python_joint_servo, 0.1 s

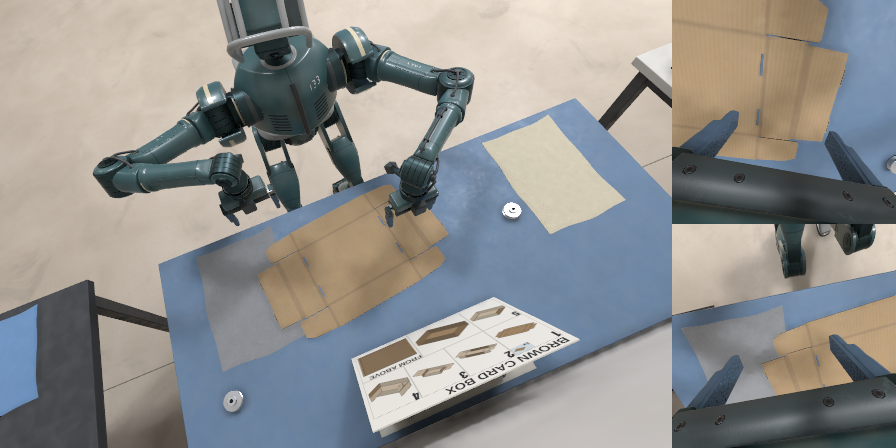R joints 120 59 -98 123 -67 97 -116, 350 -228 948, 0 0 -100, 0 100 0, 110. L joints 99 32 -89 84 97 -97 52, 518 153 895, 0 0 -100, 0 100 0, 110. Torso joints 251. Base. Camera 871 -113 1776, -43 7 -90, 40 91 -11
right.servo_j([2.102, 1.038, -1.709, 2.147, -1.171, 1.693, -2.026])
right.gripper.move(0.110)
left.servo_j([1.720, 0.563, -1.548, 1.469, 1.687, -1.685, 0.915])
left.gripper.move(0.110)
torso.move(0.251)
base.move(0.000, 0.000, 0.000)

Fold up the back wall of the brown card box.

right.servo_j([2.104, 1.039, -1.707, 2.151, -1.169, 1.694, -2.023])
left.servo_j([1.721, 0.566, -1.547, 1.475, 1.688, -1.685, 0.918])
base.move(0.034, -0.019, 0.000)
